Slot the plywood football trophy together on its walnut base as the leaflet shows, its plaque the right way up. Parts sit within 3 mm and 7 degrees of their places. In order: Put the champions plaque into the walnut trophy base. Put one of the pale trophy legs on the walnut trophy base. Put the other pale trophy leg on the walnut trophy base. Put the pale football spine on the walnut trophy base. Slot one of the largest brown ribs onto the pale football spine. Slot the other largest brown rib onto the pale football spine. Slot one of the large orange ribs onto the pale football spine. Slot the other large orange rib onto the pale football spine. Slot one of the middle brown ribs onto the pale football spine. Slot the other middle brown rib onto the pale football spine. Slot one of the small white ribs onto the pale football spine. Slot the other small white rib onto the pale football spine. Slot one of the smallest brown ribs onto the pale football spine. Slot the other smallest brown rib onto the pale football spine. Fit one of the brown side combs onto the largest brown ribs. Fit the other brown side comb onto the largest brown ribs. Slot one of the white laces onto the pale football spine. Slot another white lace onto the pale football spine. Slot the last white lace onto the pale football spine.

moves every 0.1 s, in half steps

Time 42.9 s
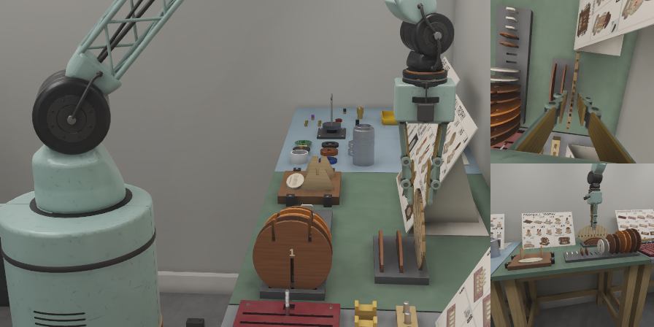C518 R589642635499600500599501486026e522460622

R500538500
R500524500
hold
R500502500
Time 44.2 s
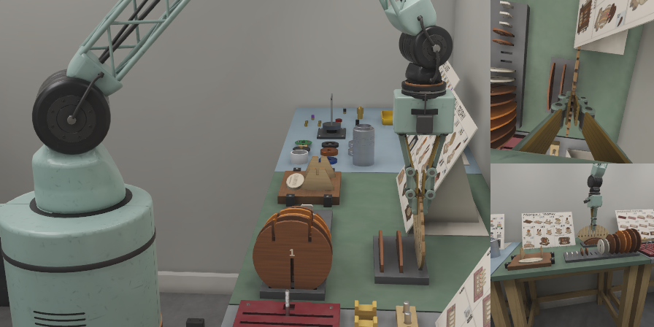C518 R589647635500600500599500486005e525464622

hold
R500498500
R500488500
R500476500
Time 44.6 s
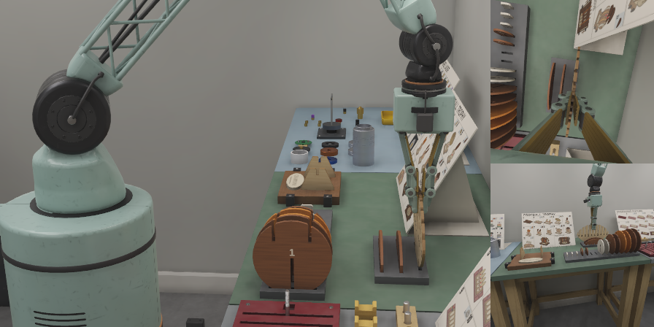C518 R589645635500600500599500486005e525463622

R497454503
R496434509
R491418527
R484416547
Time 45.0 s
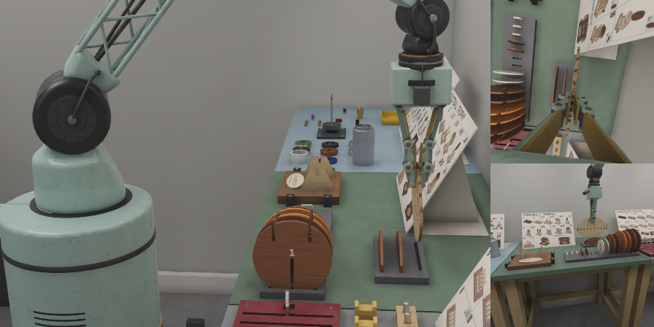C518 R587630639501600500599499486005e516456622

R476432570
R469454587
R467474597
R464484600
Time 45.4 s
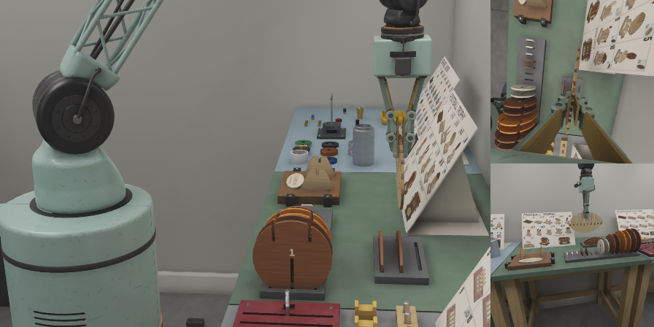C518 R580621658501600499599499486005e505450631

R464488600
R464490600
R464488600
R466488601
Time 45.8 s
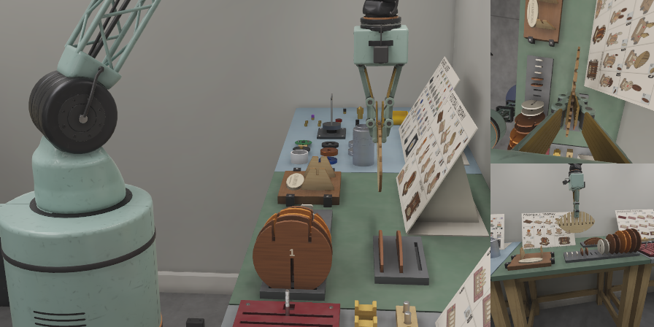C518 R573618680501600498599499486005e500449642

R466488601
R464490600
R464490600
R464490598
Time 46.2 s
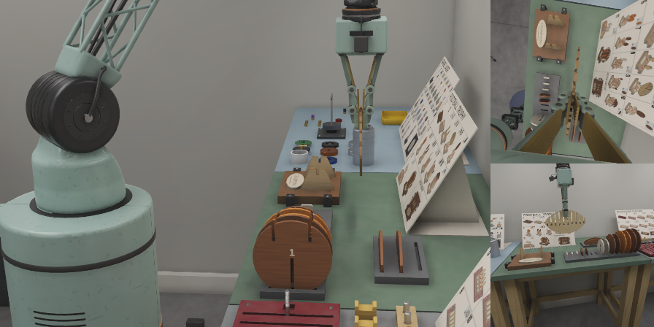C518 R565616702500600498599499486005e494450653

R464490598
R466488601
R466488601
R464488600
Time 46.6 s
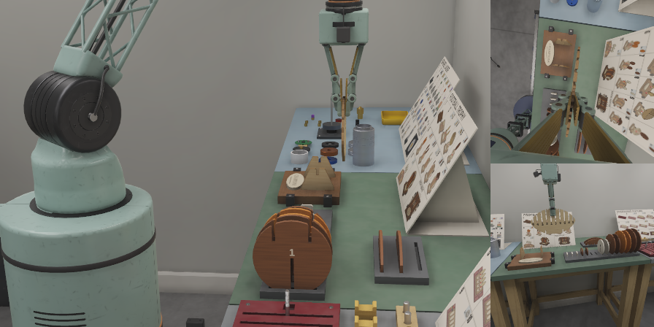C518 R557613724500600498599500486005e490452664

R464490600
R466490601
R466492599
R467498595
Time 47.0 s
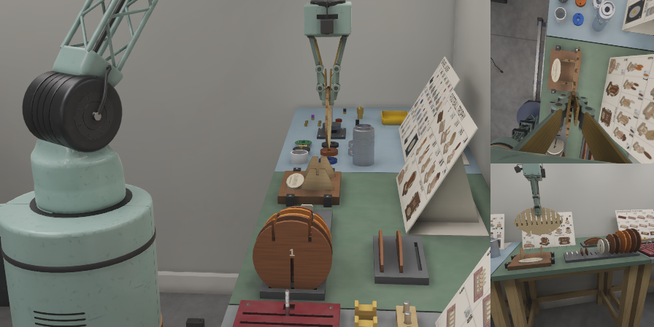C518 R549611746500600498599500486005e486456675

R470518583
R477540566
R487558542
R493564521
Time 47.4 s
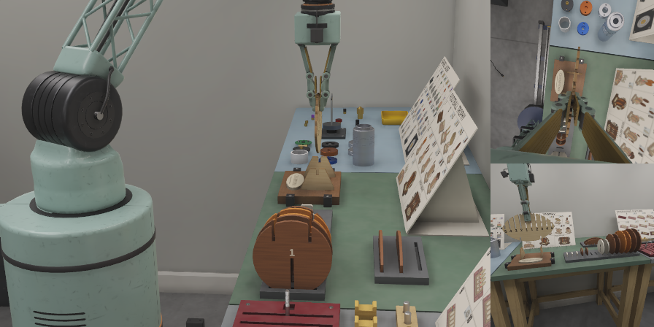C518 R545620758500600498599500486005e486463686

R498552506
R500532500
R501514498
hold
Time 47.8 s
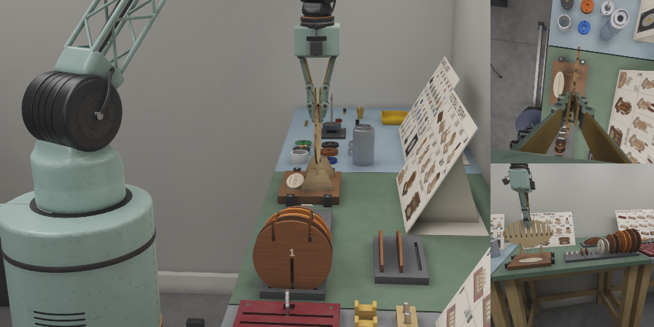C518 R545626759500600500599500486005e488466688

hold
hold
R501508498
R501516498499500502500
R501520498
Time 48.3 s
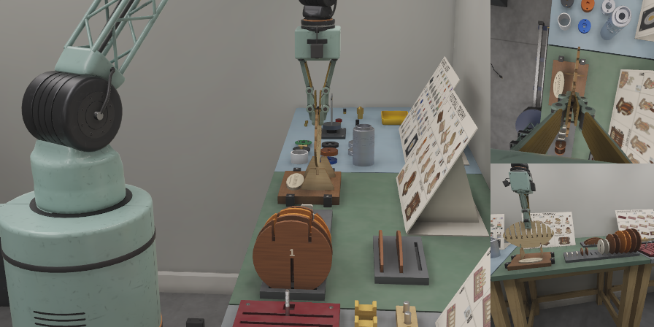C518 R545629758499600500599501486005e489467689

R500520500
R500522500
R500524500
R500526500
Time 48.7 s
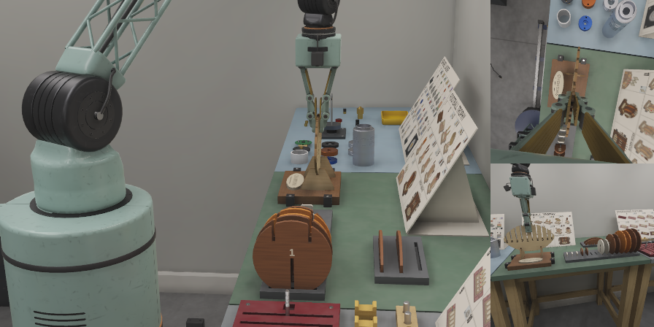C518 R545634758499600500599501486005e490469691

R500526500
R500524500
R500518500
hold
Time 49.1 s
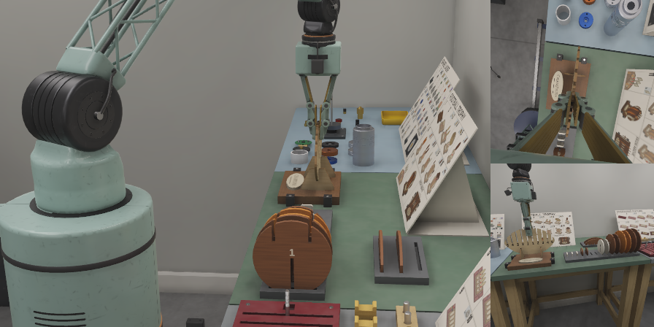C518 R545638758499600500599501486005e492472693

R500502500
R500502500
hold
R500500500
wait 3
R500500500500500500514
hold
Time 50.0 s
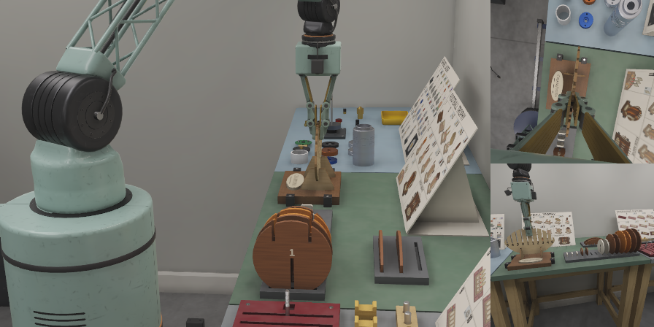C518 R545638758499600500599501486008e492472693

hold
hold
hold
R500492500
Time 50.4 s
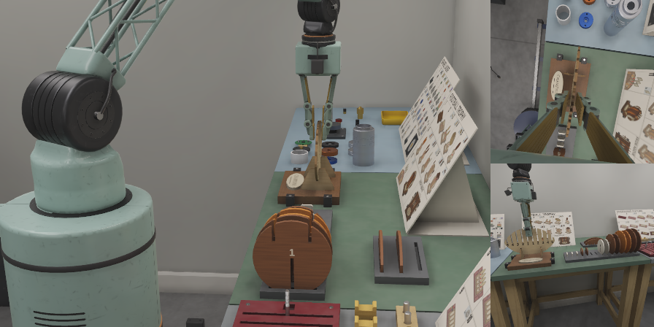C518 R545638758499600500599501486020e492472693

R500482500
R500460500
R500438500
R498420491
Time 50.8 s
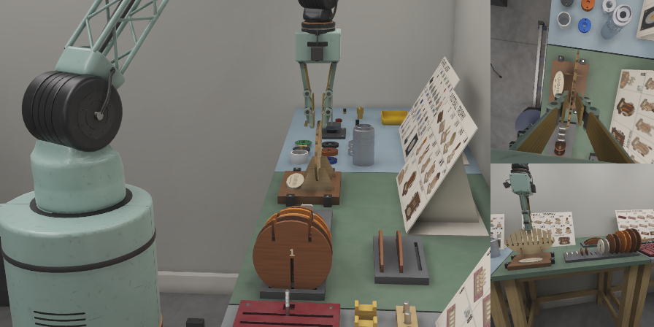C518 R545627758499600500599501486020e489468689

R497412479
R495428455
R490450433499500504540
R486478412499500504540
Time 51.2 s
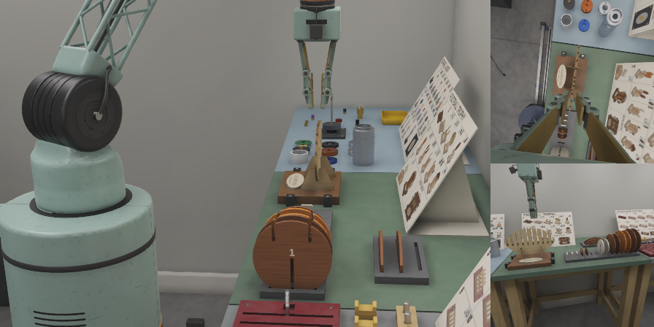C518 R543613747499600501599501486024e484457678

R485496399497500503540
R484504395497500503540
R484506395497500505540
R485506393497500505540
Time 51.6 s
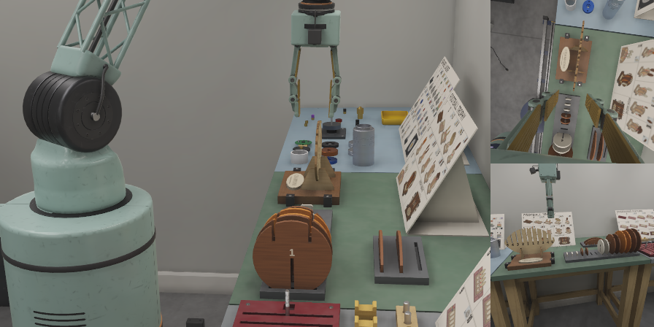C518 R540614724497600501599503487080e481448665

R485506393497500505540
R485506393497500505540
R484506395497500503540
R484506395497500503540
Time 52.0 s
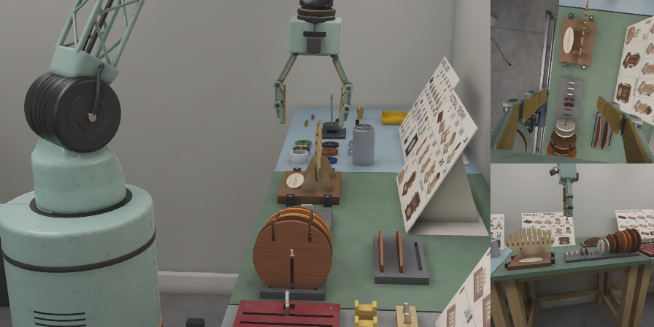C518 R536616700495600502599505487138e480442652

R484506395497500503539
R484506395495500505500
R484506395495500505500
R484506395
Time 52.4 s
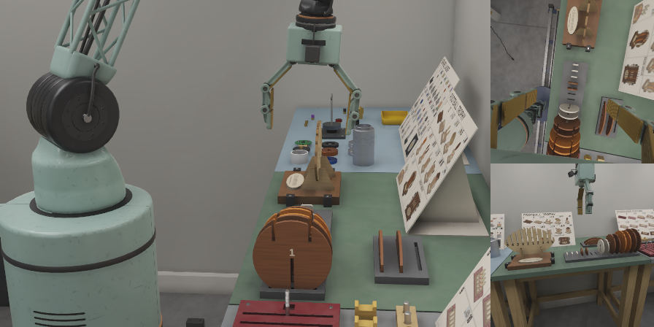C518 R533617677493600503599508487170e479438640

R485506393495500503500
R483506392495500503500
R486508395495500503500
R484506395495500505500
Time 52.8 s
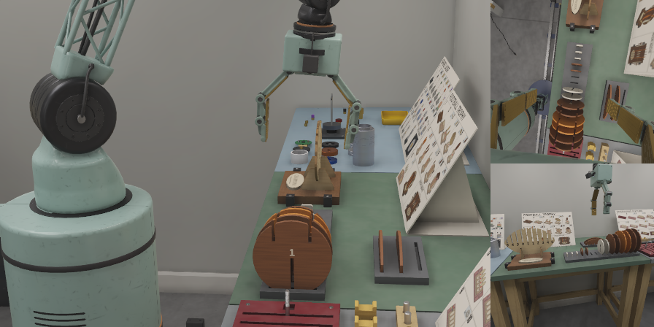C518 R529618654491600503599509487170e478435628

R484506395
R485508393495500503500
R485506393495500503500
R485506393
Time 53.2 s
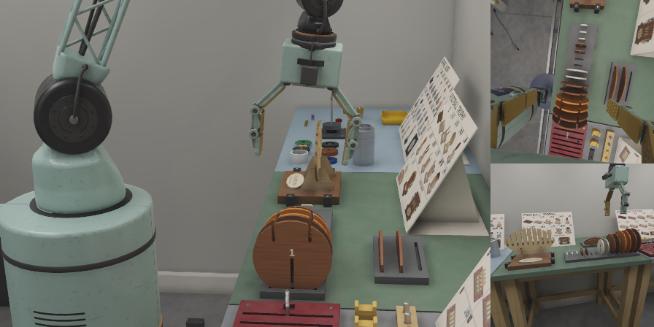C518 R525619631489599504599511487170e478433616

R484508395493500504500
R484510395
R487516398493500502500
R484534411495500503500
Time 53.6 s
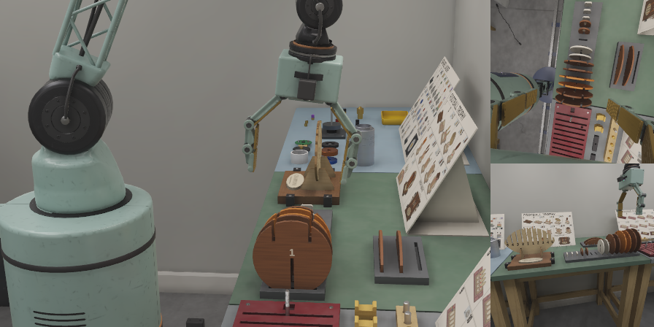C518 R522622608487599505598513487170e479432604

R490558429
R495582455
R495596478
R496606493
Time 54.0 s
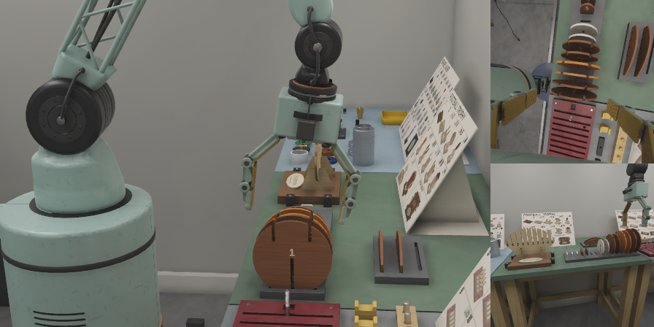C518 R520641600486599504598515487170e497441598

R494606498
R491596502496500499500
R493580502
R494556500
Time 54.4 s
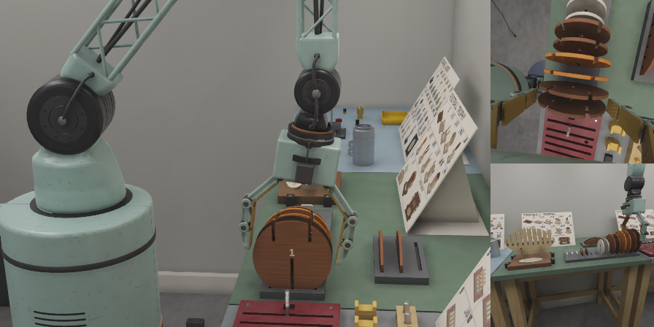C518 R519660600485599502598515486170e520458599

R494534498
R496516499
hold
hold
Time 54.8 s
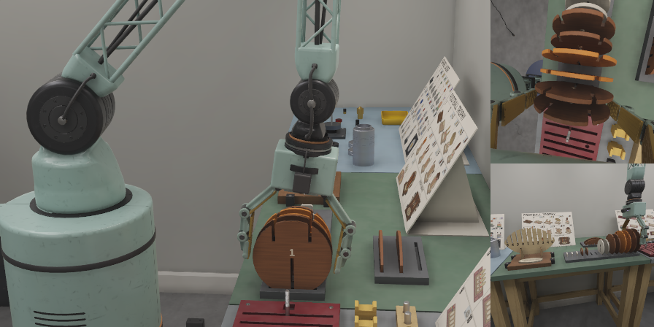C518 R518663600486599502598514486170e525462599

hold
hold
R500500500500500500460
R500500500500500500460
R500500500500500500460
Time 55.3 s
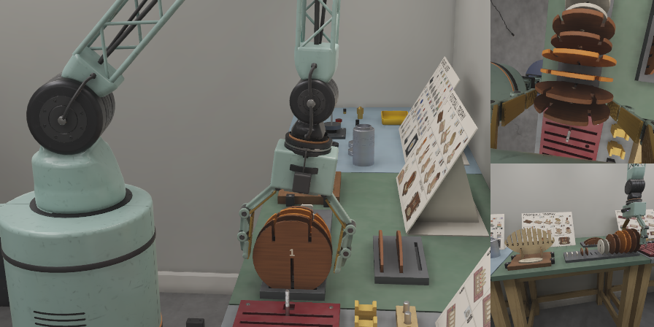C518 R518664600486599502598514486167e525462599

R498500499500500500460
R500500500500500500490
R500502500500500500490
R500498500500500500490
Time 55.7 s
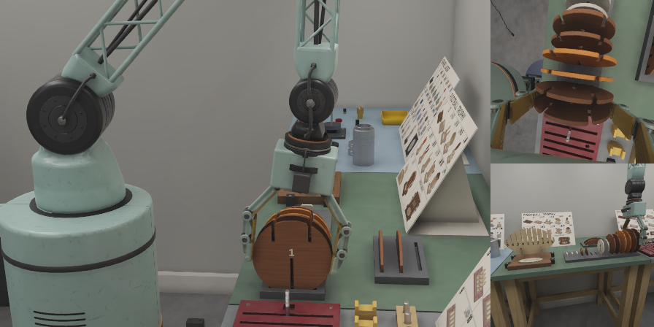C518 R518663600486599502598514486157e525462599

R500488500
R500470500
R499446502
R499424502
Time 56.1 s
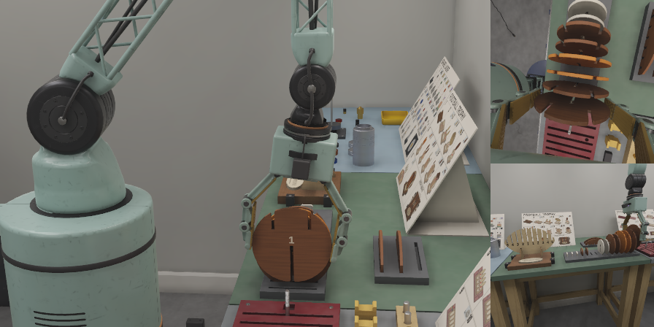C518 R518655600487599502598514486157e518455599

R500410500
R500402500
R500396500
R500396506
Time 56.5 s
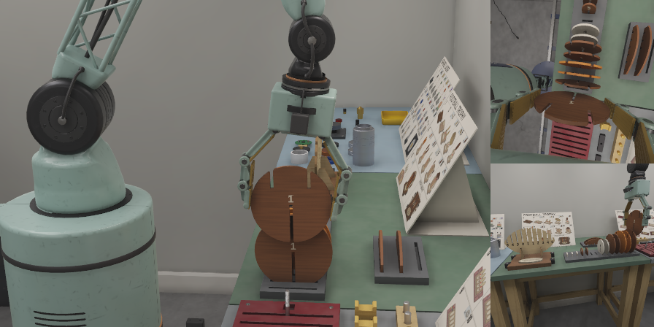C518 R518632600487599502598513486157e493439599

R503400521
R508408541
R512424565
R515446586
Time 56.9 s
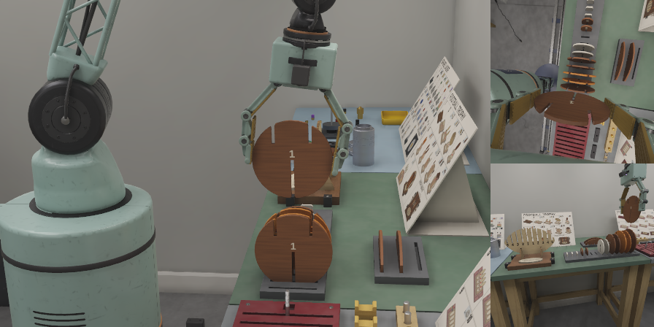C518 R520613611487599500598513486157e471429604

R516468599
R516482605
R517488608
R517490608
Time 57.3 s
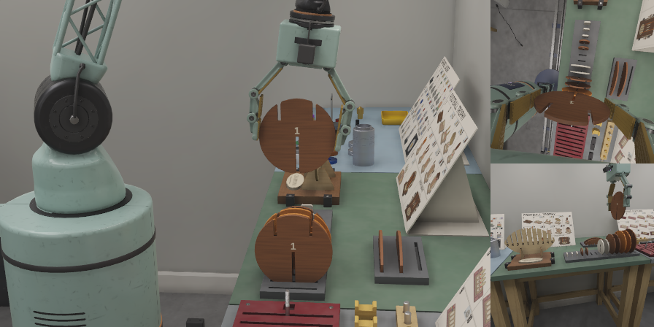C518 R524609634486599499598513486157e469429614

R517490608
R518490606
R517490608
R517490608
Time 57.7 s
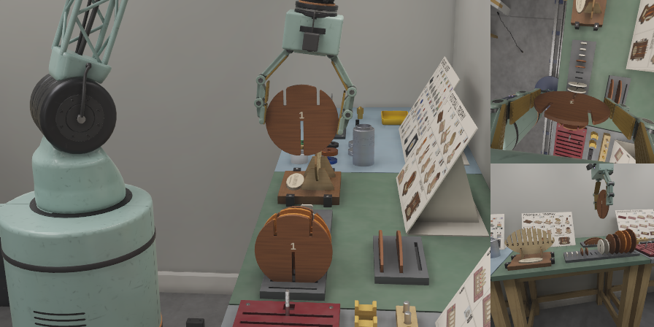C518 R528606657486599499598513486157e471431624

R517490608
R517490608
R515490607
R517492608
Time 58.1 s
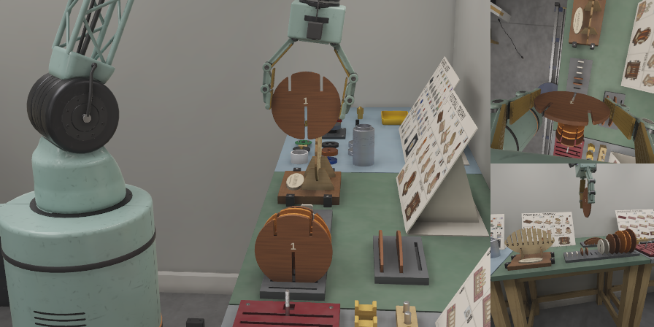C518 R531604680486599499598514486157e473434635

R517490608
R517490610
R517490608
R517492608
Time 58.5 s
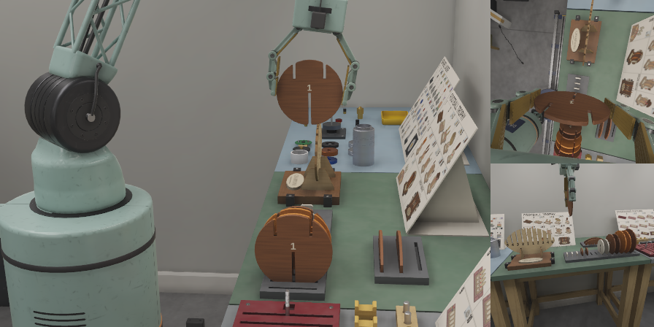C518 R535601703486599500598514486157e477439647

R517492608
R517492608
R517492608
R517492608
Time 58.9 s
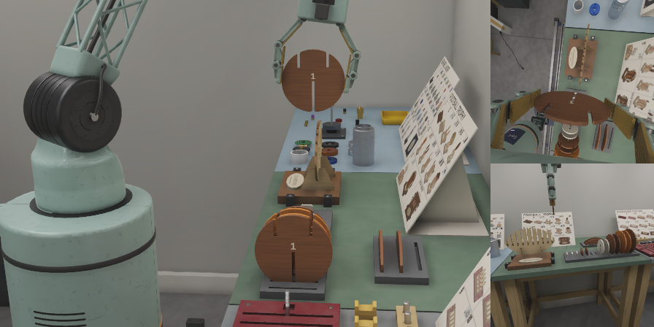C518 R539599726486599500598514486157e481445659

R517492608
R517492608
R515496607
R515504601
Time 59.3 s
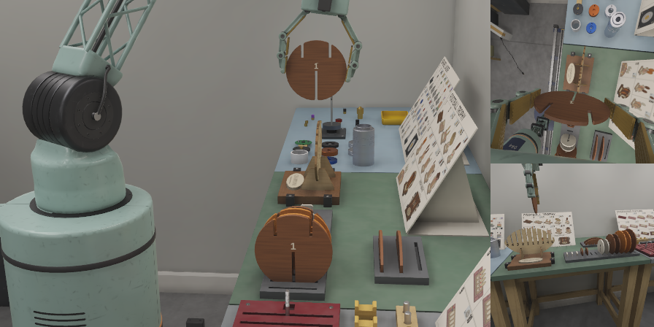C518 R543597749486599500598514486157e484454672

R514524588
R511546567
R507564543
R502566523504500499500
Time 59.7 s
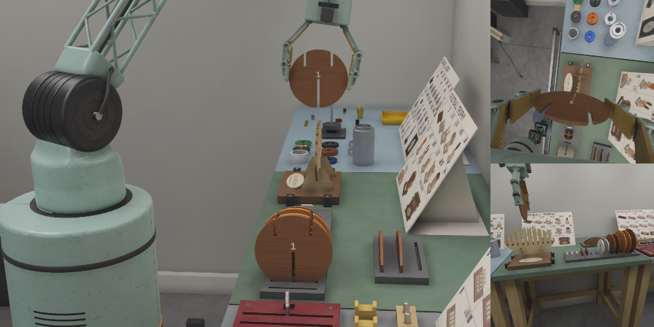C518 R545607762485599500598515486157e489464684

R500550508
R499530502
hold
R500504500
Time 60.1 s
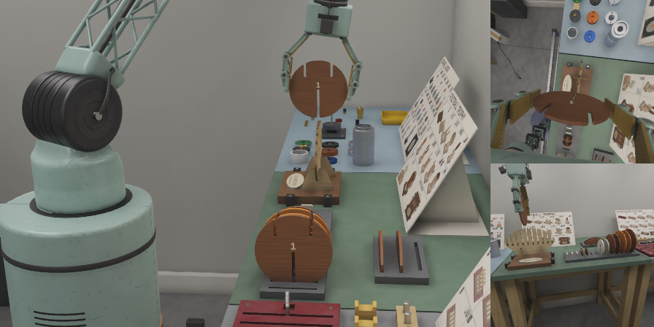C518 R545612762486599502598514487157e491466686

hold
hold
R500508500
R501516498
R501524498
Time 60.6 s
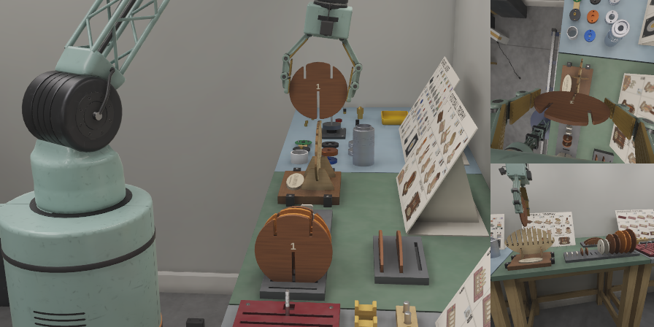C518 R545614762486599501598514487157e492467686

R500526500
R502538501
R502550501
R500562500
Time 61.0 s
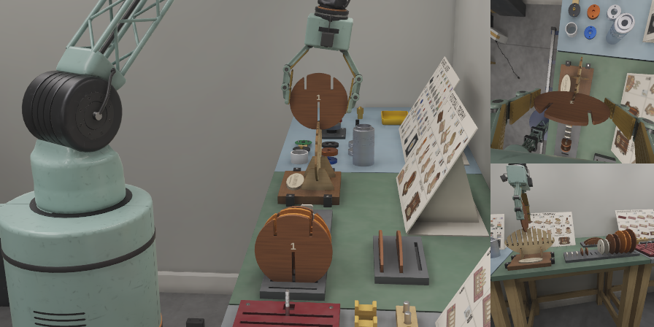C518 R546623762485599501598515487157e494470689

R498566499
R500566500
R500564500
R500564500
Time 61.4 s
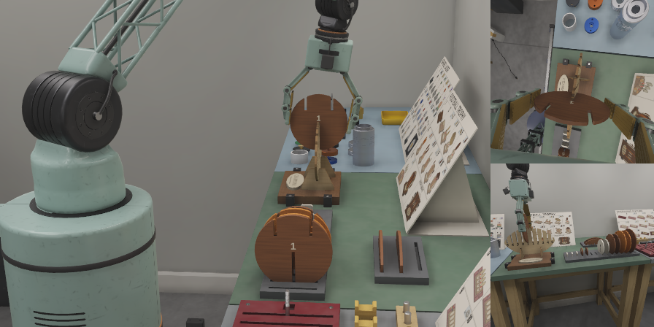C518 R545637762485599501598515487157e498477693

R500566500
R500564500
R500558500
R500542500
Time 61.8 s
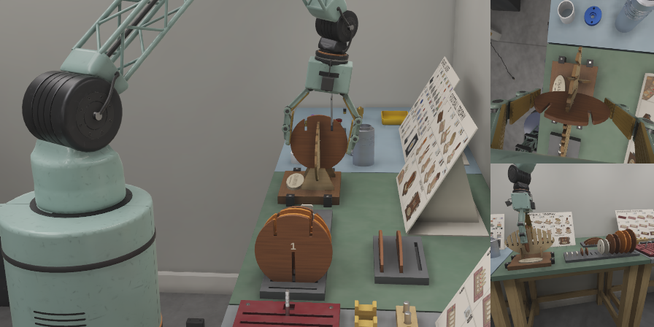C518 R545651762485599501598515487157e502485698

R500526500
R498512499
hold
R500502500
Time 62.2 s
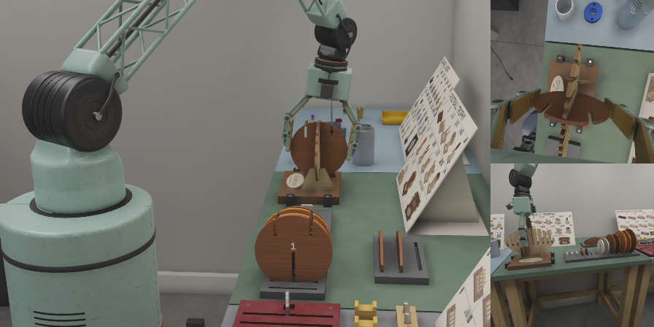C518 R545655762486599502598514487157e503486699

hold
R500502500500500500513
hold
hold
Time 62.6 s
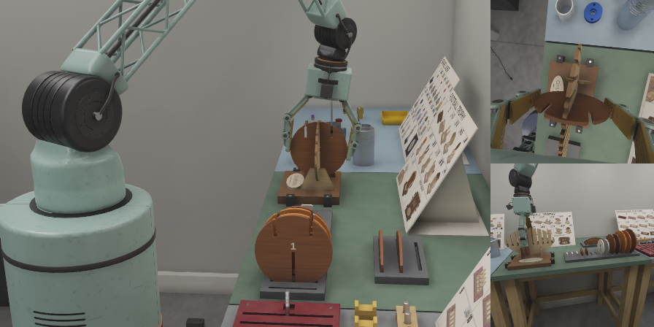C518 R545655762486599502598514487160e503486699

hold
hold
hold
hold
R502490499
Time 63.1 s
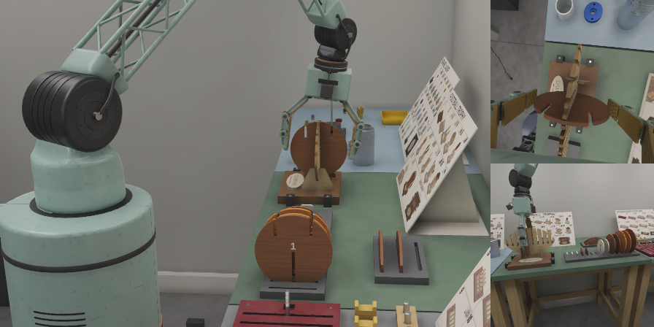C518 R545655762486599502598514487170e503486699

R504474499
R506450500
R506430500
R507410498
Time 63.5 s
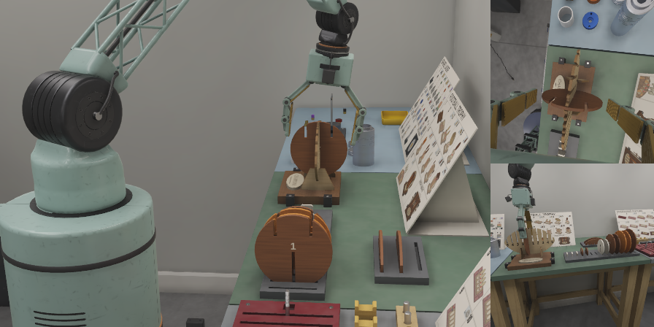C518 R547642762487599502598514487170e500481695

R507398496
R504396486
R497400472
R493412449
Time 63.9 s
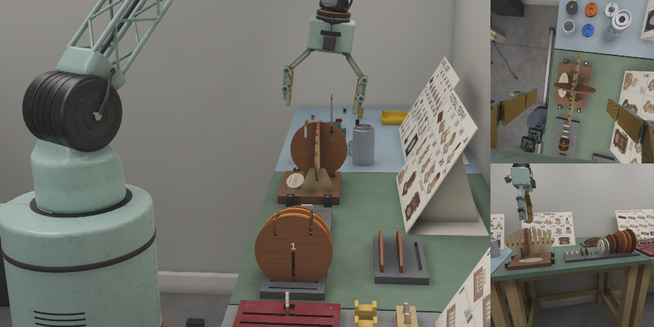C518 R547620757487599503598513487170e494468686

R489430425
R487456408
R484480397
R483498392
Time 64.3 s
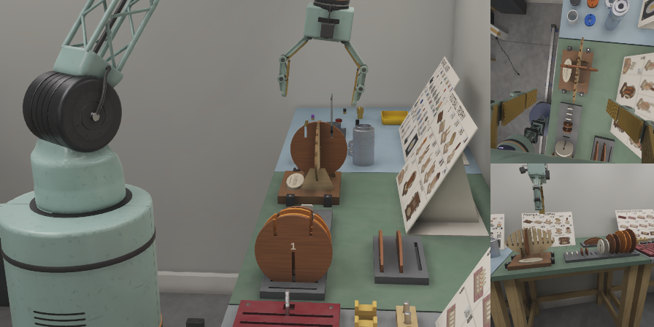C518 R544612737487599503598513487170e489455672

R483508392
R483512392
R481514392
R481512392
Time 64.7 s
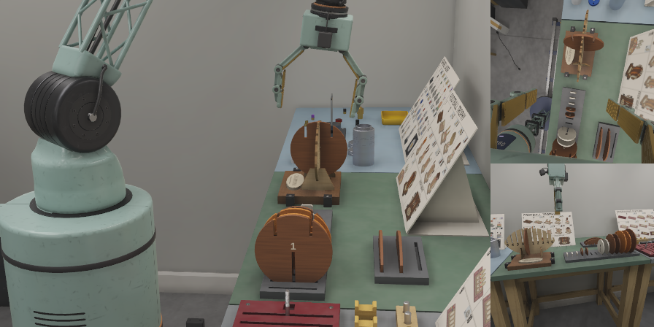C518 R540614713487599504598514487170e486448659

R483512392
R483514390
R483512392
R481512392
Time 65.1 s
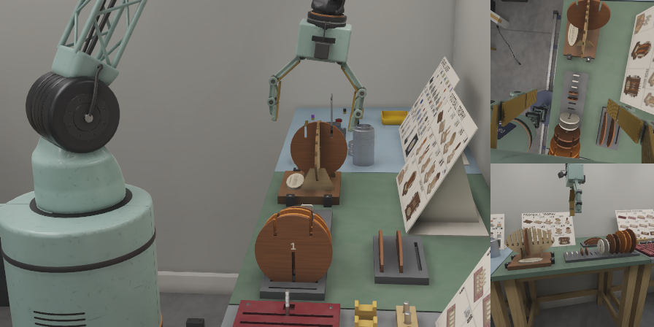C518 R536617690487599504598514487170e485442647

R483512392
R483514392
R483512392
R481512392
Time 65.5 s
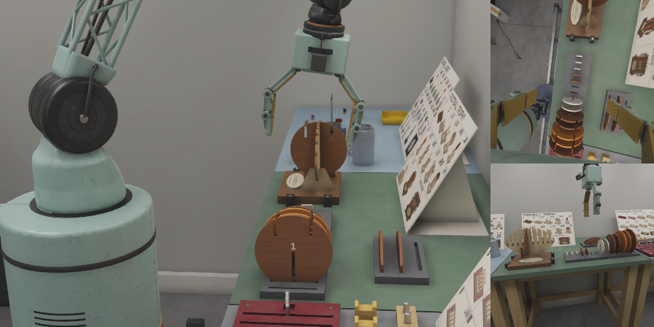C518 R532619666486599504598514487170e483439635

R481512392
R483514392
R481514392
R482514394
